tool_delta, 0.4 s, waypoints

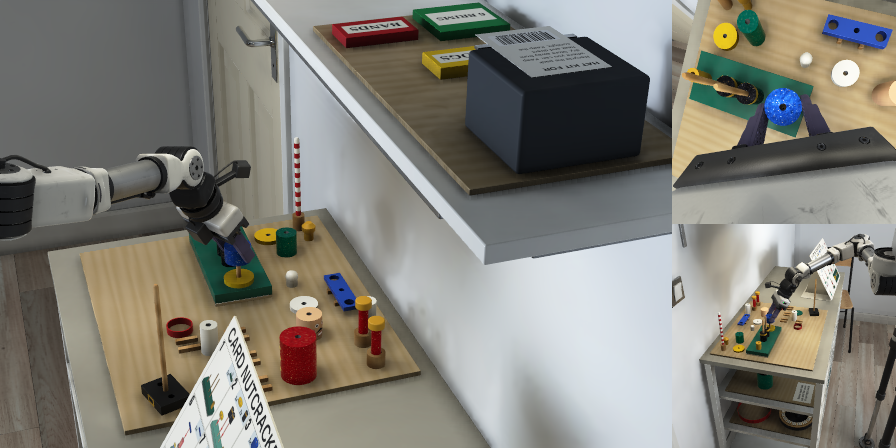R -174 946 1645, 33 87 37, 74 0 -67, 45. Base. Camera 1044, 0 48 88, 100 1 0

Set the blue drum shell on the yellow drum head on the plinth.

R496499506500500500497 B500500500
